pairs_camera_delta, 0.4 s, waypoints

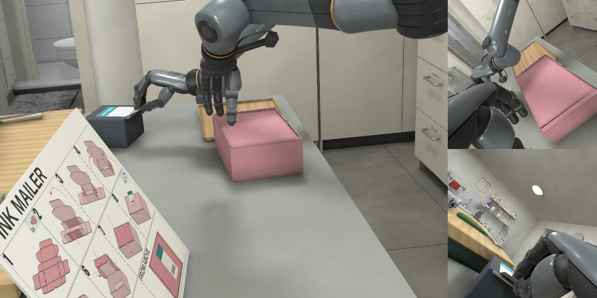R -202 -106 1618, -64 65 42, -73 -68 -7, 0, tips 17 39 122, 24 51 124, 6 53 125, -13 51 122. L 9 -72 1292, 8 94 33, 17 32 -93, 50, tips 16 -13 124, 27 -80 124, 6 -80 125, -16 -81 121. Base. Camera 1321, -7 -94 -35

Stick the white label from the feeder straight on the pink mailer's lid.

R: position x=+2 y=-18 z=-8 rotation rx=-0.5 ry=+0.2 rz=-0.4 thumb thumb_x=+5 thumb_y=+28 thumb_z=-13 index index_x=-1 index_y=-16 index_z=-8 middle middle_x=+0 middle_y=-10 middle_z=-5 ring ring_x=+1 ring_y=-8 ring_z=-3 | L: position x=+0 y=-1 z=+1 grip=+1 thumb thumb_x=+0 thumb_y=+0 thumb_z=+0 index index_x=+0 index_y=+0 index_z=+0 middle middle_x=+0 middle_y=+0 middle_z=+0 ring ring_x=+0 ring_y=+0 ring_z=+1 | base forward=+0 left=+0 turn_left=-0.1
